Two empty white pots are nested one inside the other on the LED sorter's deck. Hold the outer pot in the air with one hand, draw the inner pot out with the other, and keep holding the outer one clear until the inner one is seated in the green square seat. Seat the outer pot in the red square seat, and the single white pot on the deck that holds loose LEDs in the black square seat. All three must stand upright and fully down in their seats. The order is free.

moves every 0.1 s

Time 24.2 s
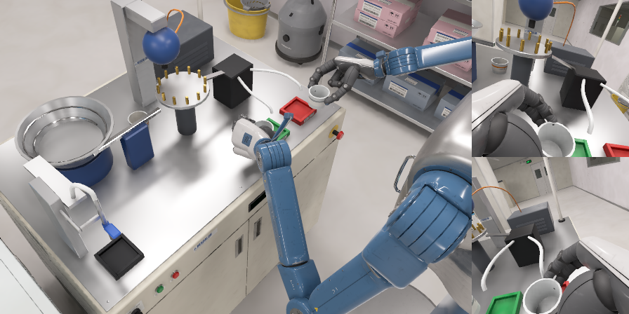C549 R573750542431562463452500588062t521524677i533609678m509606678r486561580l469559572e740702548 L520758502537564567588499452061t521475677i533393678m509392678r486439580l469441572e550790361

R512509545500503499500
R508508535
R505505523501502500500
R503501510
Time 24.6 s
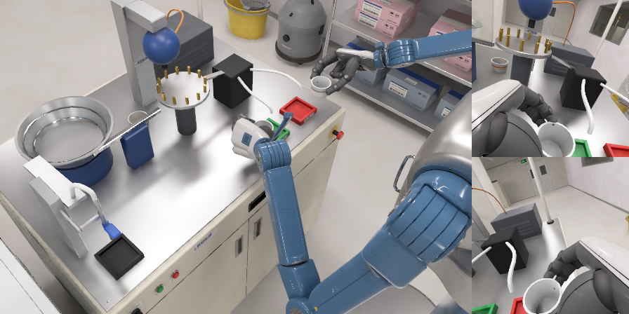C549 R577754558431563464455500589062t521524677i533609678m509606678r486561580l469559572e743698547 L520758502537565567588499452061t521475677i533393678m509392678r486439580l469441572e550790361

R501499502
hold
hold
hold
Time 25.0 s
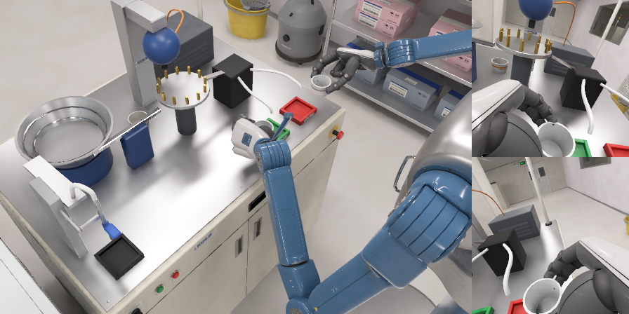C549 R577754559430563465455500590062t521524677i533609678m509606678r486561580l469559572e743698547 L520758502537565567588499452061t521475677i533393678m509392678r486439580l469441572e550790361

hold
R499499497 Lt500488498
R498499496 L499499497
hold
L499499498
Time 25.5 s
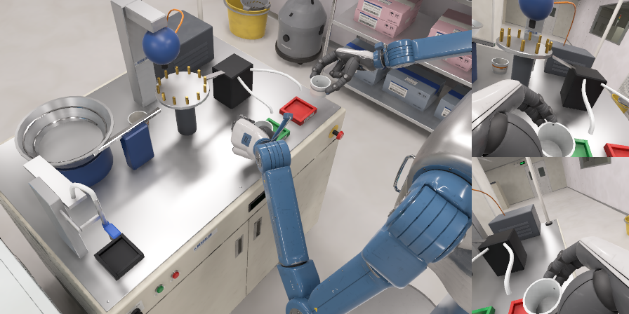C549 R576754559430563465455500590062t521524677i533609678m509606678r486561580l469559572e743698547 L519758501537565567588499452061t521475677i533393678m509392678r486439580l469441572e550789361

hold
hold
L505502506
L509505514
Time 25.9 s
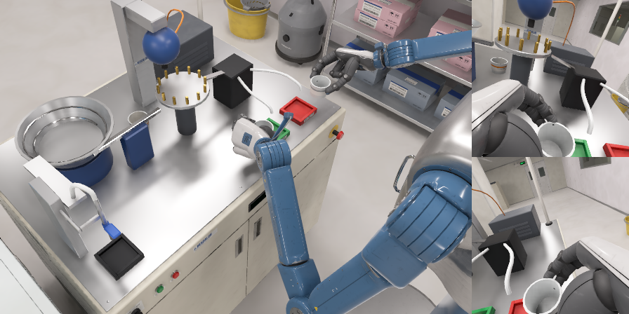C549 R577754559430563465455500590062t521524677i533609678m509606678r486561580l469559572e743698547 L521759503537565567588499452061t521475677i533393678m509392678r486439580l469441572e550790362

L513506522e504500515
L515505524e492496511
L515505524e492496513
L513505521e499500514
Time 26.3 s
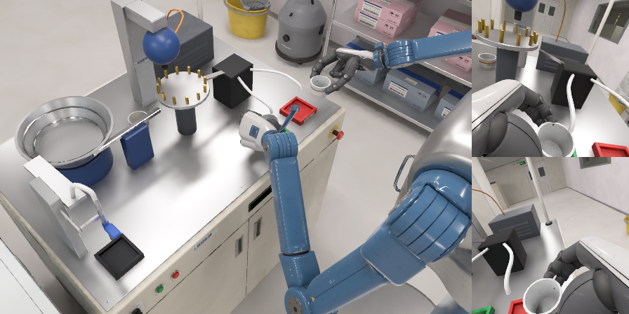C549 R576754559430563465455500590062t521524677i533609678m509606678r486561580l469559572e743698547 L526762514537565567588499452061t521475677i533393678m509392678r486439580l469441572e549789367

L510507515501500500500e498499507
L506511508e497499499
L502511501
L500510498
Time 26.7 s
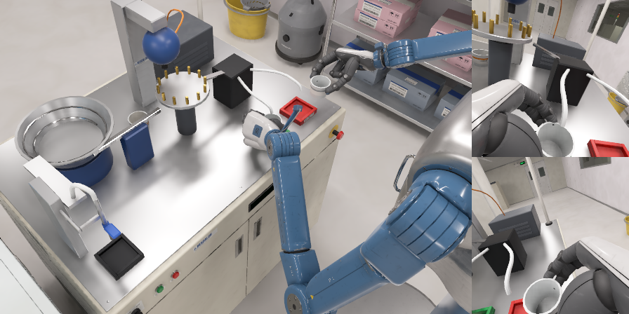C549 R577754559430563465455500590062t521524677i533609678m509606678r486561580l469559572e743698547 L529766517537565567588500452061t521475677i533393678m509392678r486439580l469441572e549789368

L500508498
L500507499t500491499i500504500m500505499
Lt500497500i500501500m500502500
Lt500501500i500499500m500499500
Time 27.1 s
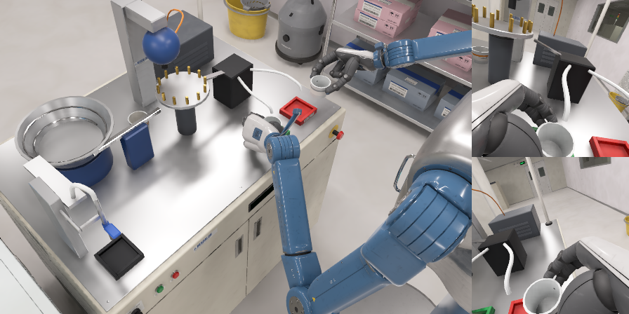C549 R577754559430563465455500590062t521524677i533609678m509606678r486561580l469559572e743698547 L529769518537564567588500452063t521476677i533393678m509392678r486439580l469441572e550789366

L500499498
Li500499500m500499500
Lt500501500i500499500m500499500
Lt500503500i500497500m500497500
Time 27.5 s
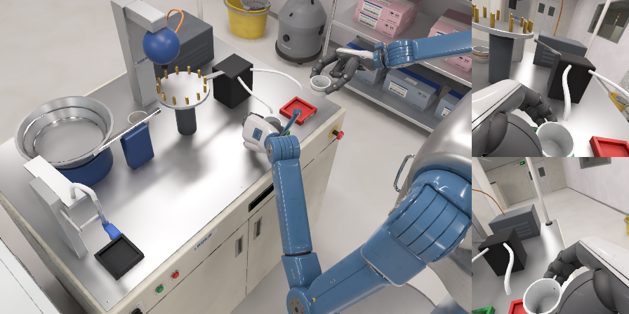C549 R577754559430563465455500590062t521524677i533609678m509606678r486561580l469559572e743698547 L529769517537564567588500452066t521478677i533391678m509390678r486439580l469441572e550789366

Lt500507500i500493500m500493500r500501502l500501502
Lr500505505l500501505
Lt500503500m500497500r500503508l500502504
Lr500501505l501502507
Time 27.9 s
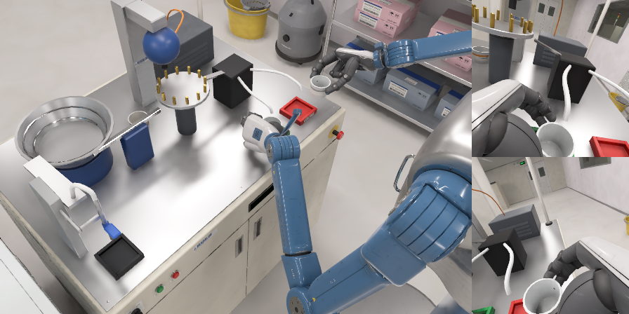C549 R577754559430563465455500590062t521524677i533609678m509606678r486561580l469559572e743698547 L529769517537564567588500452078t521484677i533384678m509384678r486443587l469443577e550789366

Lr500500503l501501505
Lr500500503l500499504
Lr500500503l500500502
Lr500500503l501500502
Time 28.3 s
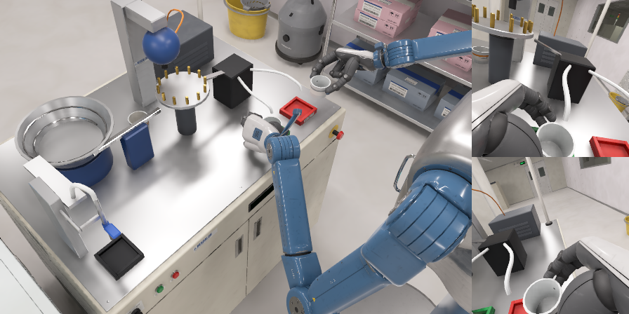C549 R577754559430563465455500590062t521524677i533609678m509606678r486561580l469559572e743698547 L529769517537564567588500452078t521484677i533384678m509384678r486443591l469444583e550789366

Lr500500503
Lr500500503l501501501
R499500497 L499498497t500501500i500498500m500498500l500501501
R493505494 L496493490t500505500i500495500m500495500l500501501
R486511491 L490487481t500507500i500493500m500493500
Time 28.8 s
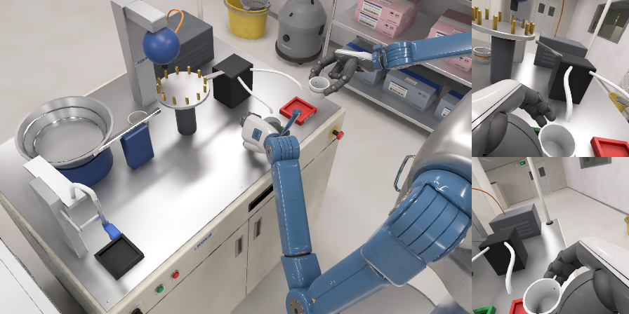C549 R575756558430563465455500589062t521524677i533609678m509606678r486561580l469559572e742700548 L528767515537564567588500452085t521487677i534381678m509380678r486443594l470445585e550789365

R479514488 L482479471500500501500
R474513485 L477472465499501501500
R472509485 L471465468497501503500
R473506485 L467462477496502504500
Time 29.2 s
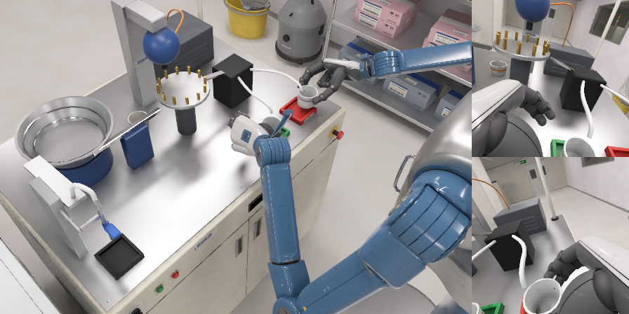C549 R564761552430563465455500589062t521524677i533609678m509606678r486561580l469559572e733714549 L517755503535567566588501452092t521490677i534377678m509377678r486443594l470445585e540785359

R479507489e478524503 L464459485495503506500e448473508
R486510492e484517502 L462457489494503507500
R493511496 L461456490493503508500
R499510497 L461456491493503508500
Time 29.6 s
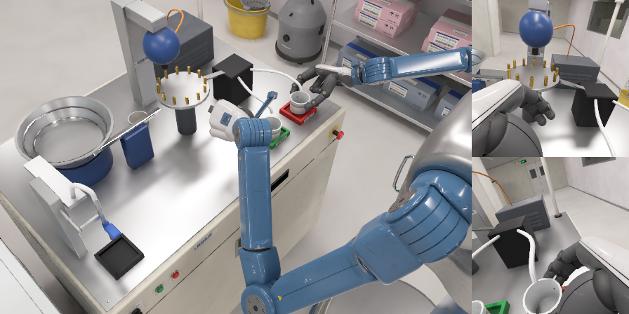C549 R558766550430563465455500589062t521524677i533609678m509606678r486561580l469559572e727721550 L501739498530575558585506448092t521490677i534377678m509377678r486443594l470445585e520774363

R501509498 L461457492493503508500
R501507498t501509499i499494499m500498499 L460458493493502508500
R500504499t500503500i500498500m500499500 L457461495493502508500
Rt500499500i500501500m500501500 L455465499493503508500
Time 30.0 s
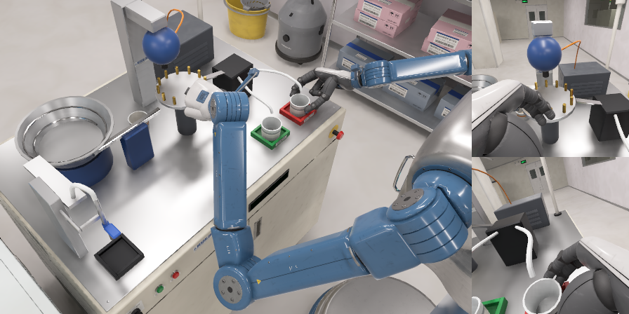C549 R559768550430563465455500589063t522523677i534610678m509606678r486561580l469559572e727723549 L483723496523584549583510444092t521490677i534377678m509377678r486443594l470445585e502758369

L451474505493504507500
Ri500501500m500501500 L448482510493504506500
Rt500499500i500501500m500501500 L446490514492504505500
Rt500497500i500503500m500503500 L446496516492504505500
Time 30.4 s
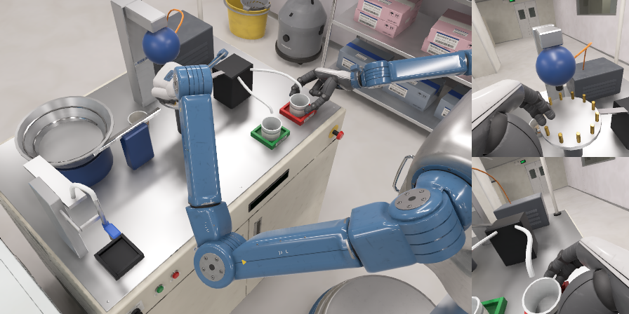C549 R558769550430563465455500590067t522522677i534612678m509608678r486561580l469559572e727723549 L461717500520591536577508437092t521490677i534377678m509377678r486443594l470445585e491742376

Rt500493500i500507500m500508500r500498503l501498503 L446500518492504505500
Rt500495500i500505500r500496505l501496504 L447504519492504505500
Ri500502500m500505500r500496506l501498507 L448507520492505505500
R502498499i500499500r500499508l500499504 L450511522492505506500
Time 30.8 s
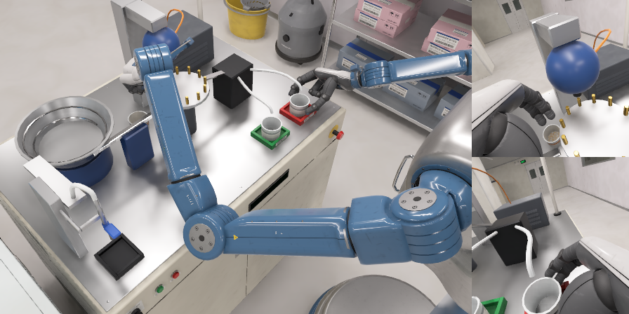C549 R558769550430563465455500590079t522516677i534617678m509616678r486557586l469556578e727723549 L438719508519596522571502430092t521490677i534377678m509377678r486443594l470445585e485727387

R508493502t500497500i500503500m500504500r500500506l500500503 L452514525492505506500
R517488507t500493500i500506500m500507500r500501505l500500502 L454519527492505507500
R527481512r500500503l501500502 L459525528493505508500
R533476515r500500503l501500502 L464531527493505510500
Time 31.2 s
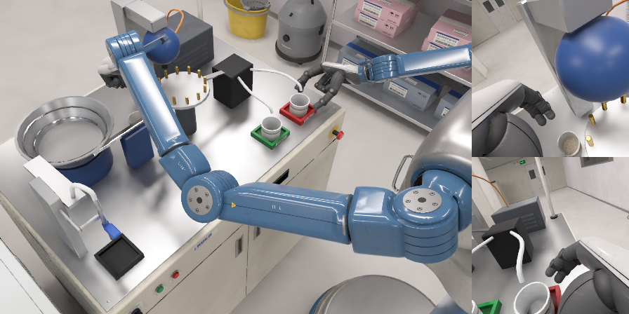C549 R566763554430563466456500590091t522510677i534622678m509622678r486557593l469556581e733716549 L419728518514599507564497423092t521490677i534377678m509377678r486443594l470445585e484712403

R530470513t500499500l501500502 L471538522495504511500
R523468510l500500503 L478542516496503511500
R512464504 L485539509498503509500
R504461501 L490528505499502507500
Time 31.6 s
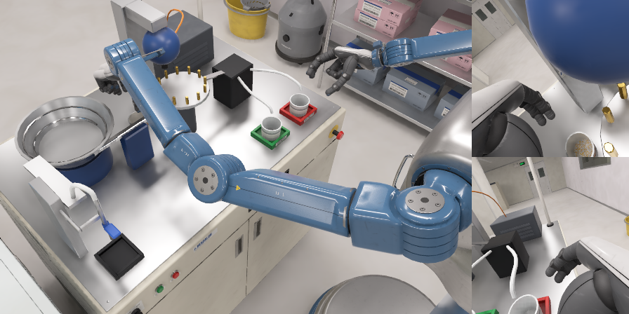C549 R574750558430563466456500590092t521510677i534623678m509623678r486557594l469556584e742699548 L409743524503600500559498419092t521490677i534377678m509377678r486443594l470445585e488708412

R500466499 L496515502
R499474497l501500500 L500507501501500503500
R500486497 L502502499
hold
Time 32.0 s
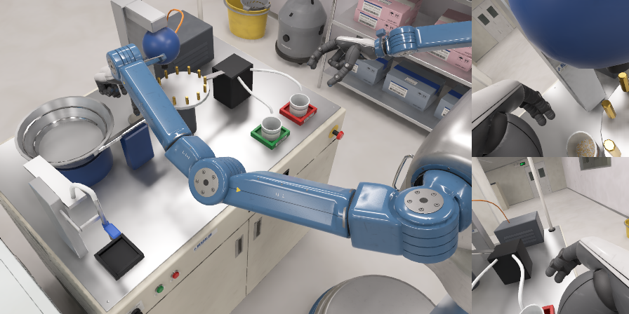C549 R574741558430563466456500590092t522510677i534623678m509623678r486557594l470556584e743695548 L409746525500600500559500419092t521490677i534377678m509377678r486443594l470445585e488710412

R500499499
hold
L500499499
hold
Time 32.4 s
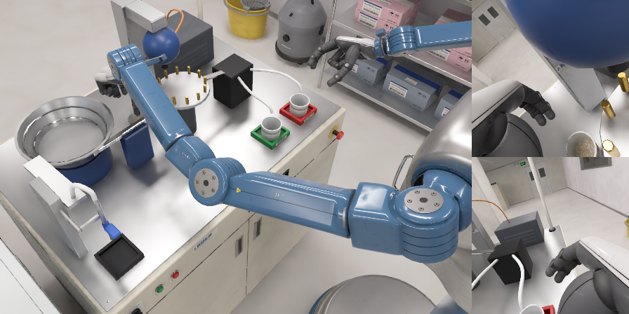C549 R574741558430563465455500590092t522510677i534623678m509623678r486557594l470556584e743695548 L409746525500600500559500419092t521490677i534377678m509377678r486443594l470445585e488711412

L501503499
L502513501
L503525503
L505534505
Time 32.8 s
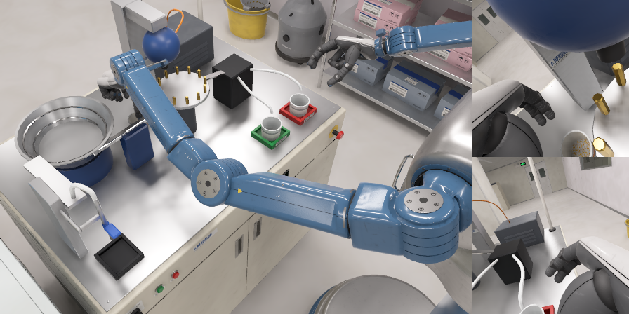C549 R574741558430563465455500590092t522510677i534623678m509623678r486557594l470556584e743695548 L409753526500600500559500419092t521490677i534377678m509377678r486443594l470445585e489713413

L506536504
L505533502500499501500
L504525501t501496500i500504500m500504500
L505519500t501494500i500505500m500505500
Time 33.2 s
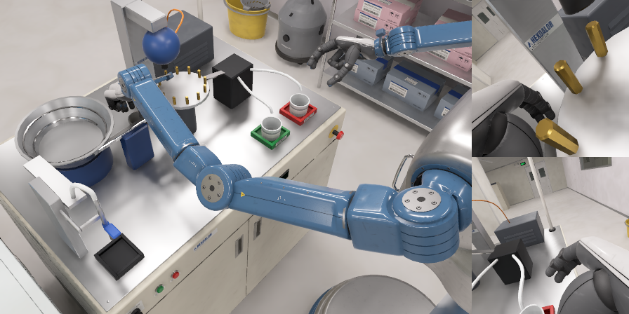C549 R574741558430563465455500590092t522510677i534623678m509623678r486557594l470556584e743695548 L411767528500600500560500420088t521488677i534379678m509379678r486443594l470445585e492719414

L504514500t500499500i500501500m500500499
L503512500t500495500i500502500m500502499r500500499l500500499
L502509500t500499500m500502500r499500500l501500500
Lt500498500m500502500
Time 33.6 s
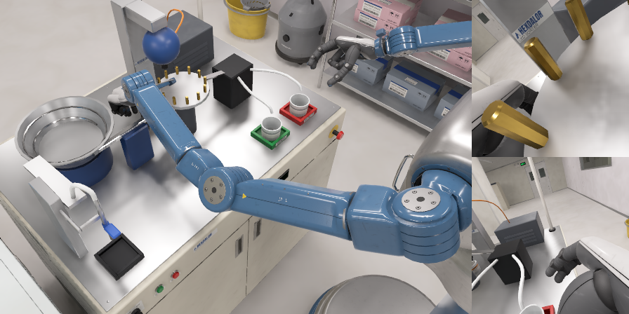C549 R574741558430563465455500590092t522510677i534623678m509623678r486557594l470556584e743695548 L412771529500600500560500420082t522485677i533382678m509382678r486443593l470445584e493721414

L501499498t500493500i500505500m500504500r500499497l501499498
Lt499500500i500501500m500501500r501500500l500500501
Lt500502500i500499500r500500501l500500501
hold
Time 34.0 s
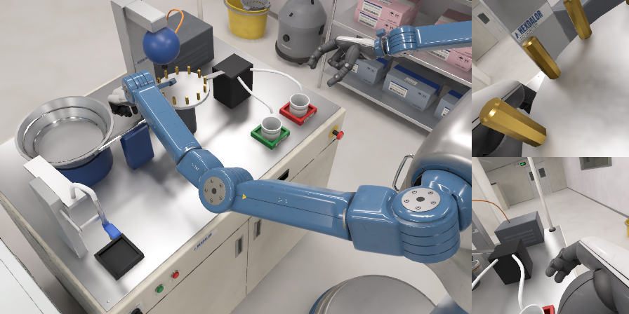C549 R574741558430563465455500590092t522510677i534623678m509623678r486557594l470556584e743695548 L412771529500600500560500420080t521484677i534383678m509383678r486443594l470444585e493722414

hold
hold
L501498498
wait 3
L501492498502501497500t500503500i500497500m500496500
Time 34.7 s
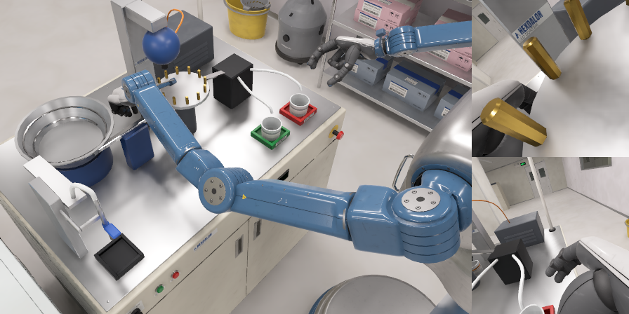C549 R574741558430563465455500590092t522510677i534623678m509623678r486557594l470556584e743695548 L412771529500600500560500420081t521485677i534382678m509383678r486443594l470444585e493722414

L501485499504501494500t500506500i500494500m500494500
L502478499507500491500t500505500i500495500
L504477500508500489500
L505480500508500488500
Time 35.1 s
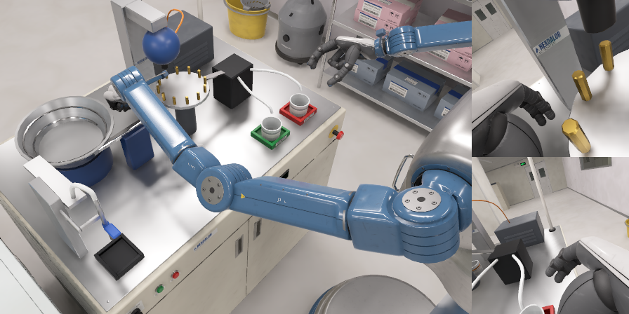C549 R574741558430563465455500590092t522510677i534623678m509623678r486557594l470556584e743695548 L414763530513599510559500419091t521490677i534377678m509377678r486443594l470444585e492719414

L507484502509501488500
L509489503509501488500
L509491503508501489500
L508492502507500491500
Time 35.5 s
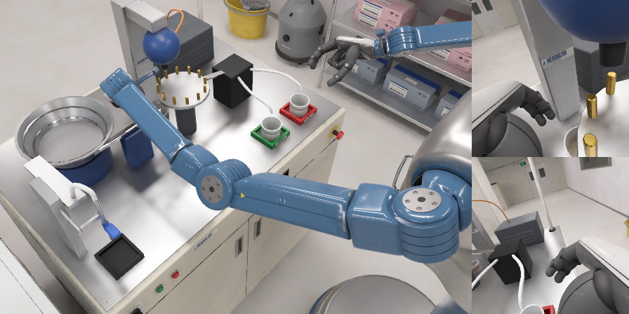C549 R574741558430563465455500590092t522510677i534623678m509623678r486557594l470556584e743695548 L418758533529593521558500418092t521490677i534377678m509377678r486443594l470444585e492717415

L505494501505500493500
hold
hold
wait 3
L501499497
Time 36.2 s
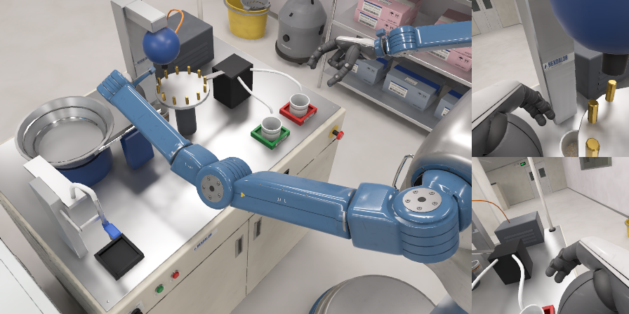C549 R574741558430563465455500590092t522510677i534623678m509623678r486557594l470556584e743695548 L419757533533591523558500418092t521490677i534377678m509377678r486443594l470444585e492717415

L502499497
hold
hold
hold
